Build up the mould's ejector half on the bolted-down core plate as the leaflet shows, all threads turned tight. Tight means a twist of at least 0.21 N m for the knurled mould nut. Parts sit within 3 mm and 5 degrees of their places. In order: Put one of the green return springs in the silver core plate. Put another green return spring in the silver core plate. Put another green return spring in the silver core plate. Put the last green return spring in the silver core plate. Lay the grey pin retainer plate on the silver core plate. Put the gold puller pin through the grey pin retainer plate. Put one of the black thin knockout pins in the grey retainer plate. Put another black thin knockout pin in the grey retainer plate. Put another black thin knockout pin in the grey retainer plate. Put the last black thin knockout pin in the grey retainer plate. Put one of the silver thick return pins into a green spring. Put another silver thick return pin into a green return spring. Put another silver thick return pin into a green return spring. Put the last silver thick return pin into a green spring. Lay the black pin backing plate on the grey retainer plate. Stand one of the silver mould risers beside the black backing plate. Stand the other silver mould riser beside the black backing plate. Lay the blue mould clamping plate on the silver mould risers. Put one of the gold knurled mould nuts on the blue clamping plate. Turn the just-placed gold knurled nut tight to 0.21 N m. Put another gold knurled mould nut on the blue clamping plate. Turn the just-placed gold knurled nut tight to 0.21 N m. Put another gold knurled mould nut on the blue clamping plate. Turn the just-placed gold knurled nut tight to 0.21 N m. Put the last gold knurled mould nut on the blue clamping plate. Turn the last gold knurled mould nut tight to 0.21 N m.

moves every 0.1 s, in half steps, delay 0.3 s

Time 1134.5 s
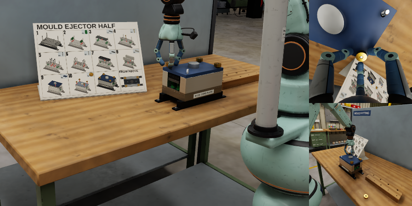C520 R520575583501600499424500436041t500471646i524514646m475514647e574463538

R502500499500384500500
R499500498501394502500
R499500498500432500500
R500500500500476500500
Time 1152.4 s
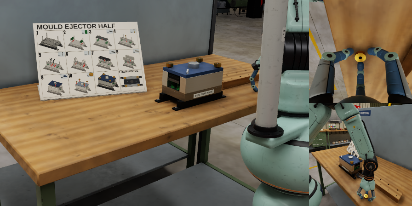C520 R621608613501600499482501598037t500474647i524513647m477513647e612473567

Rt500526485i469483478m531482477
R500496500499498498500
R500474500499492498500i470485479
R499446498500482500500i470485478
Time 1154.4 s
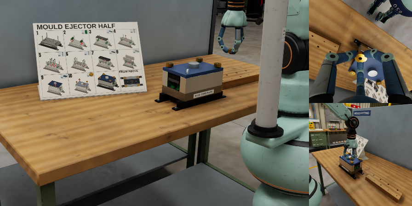C520 R575562585502600499428501430020t500482644i515509643m484509644e602452519

R407502445497416502500
R418502452497428502500
R430504457498438504500
R441508465498448504500
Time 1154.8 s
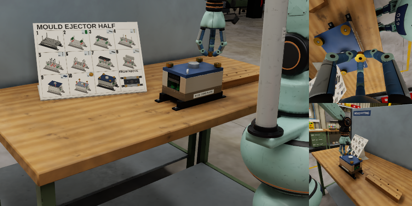C520 R554562572502600499487500401020t500482644i515509643m484509644e600452517

R447512468499452503500
R452518472499454503500m532481474
R466530480498464501500
R482538489498476501500
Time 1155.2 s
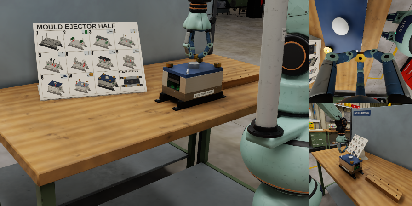C520 R540563563502600499532499405020t500482644i515509643m484509644e596453519

R494528497499488503500
hold
hold
R500500500500500500500
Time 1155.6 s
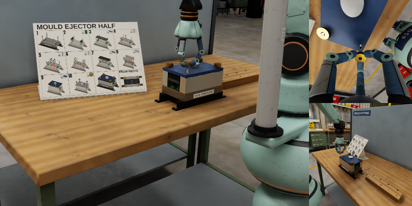C520 R534570560501600499554498416019t500482644i515509643m484509644e590454522

hold
hold
hold
R506502510500480500500
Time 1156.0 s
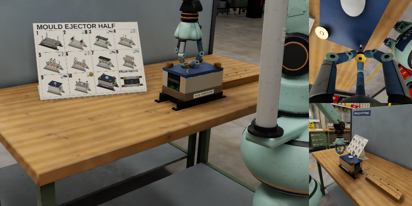C520 R534570560501600499554499416019t500482644i515509643m484509644e590454523

R512504521500464500500
R511506519500474500500
R506506510
R504508502t499523486i470486478
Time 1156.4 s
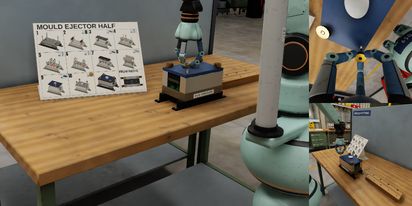C520 R534571561501600499562498422019t500482644i515509643m484509644e590454523

R502506499
R499504498
R496504498
R497502502
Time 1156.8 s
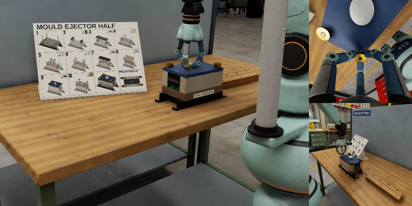C520 R536572563501600499568498427020t500482644i515509643m484509644e589455524

R498502504
R500502504
R502502503
R501508502
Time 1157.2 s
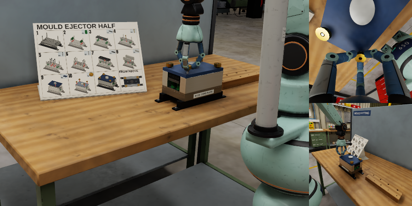C520 R535573563501600499568498427020t500482644i515509643m484509644e589455525

R500514500t499523486m533482473
R497510499
hold
hold
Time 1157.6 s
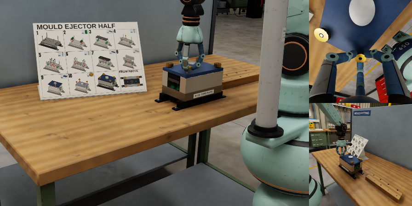C520 R536574563501600499568498427020t500482644i515510643m484509644e588455525

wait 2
R500502500500546500500t499522487i470485479
R499500498502592499500
R499500498502610499500
R500502500500610500500
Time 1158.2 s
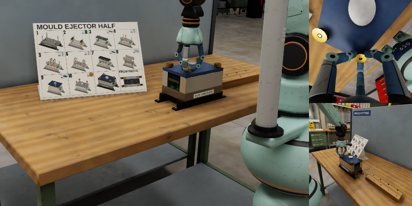C520 R536575563501600499568498427020t500483644i515510644m484509644e588455526

R500502500500612500500
R500502500500612500500
R499502498499612498500
R499502498499610498500
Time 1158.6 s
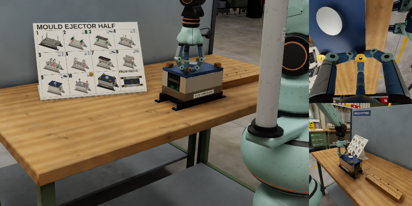C520 R536575563501600499500499400020t500482644i516509644m485509644e588455525

R500502500502608499500
R500500500502612499500
R499502498500612500500t499522487i469486478m533480472
R500502500500612500500
